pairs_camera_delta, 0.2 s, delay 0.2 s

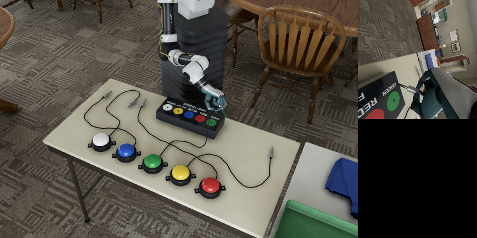R 177 -35 1777, 5 98 21, 99 -3 -12, 3, tips 18 34 106, 19 59 107, 6 45 63, -10 43 56, -22 42 51. Base. Camera 1315, 0 -73 -68

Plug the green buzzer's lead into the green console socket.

position x=+0 y=+1 z=+0 rotation rx=+0.2 ry=-0.1 rz=+0.1 grip=-3 thumb thumb_x=+1 thumb_y=+4 thumb_z=-2 index index_x=+1 index_y=-5 index_z=-3 middle middle_x=+0 middle_y=+0 middle_z=+0 ring ring_x=+0 ring_y=+0 ring_z=+0 little little_x=+0 little_y=+0 little_z=+0 | base forward=+1 left=+0 turn_left=+0.0
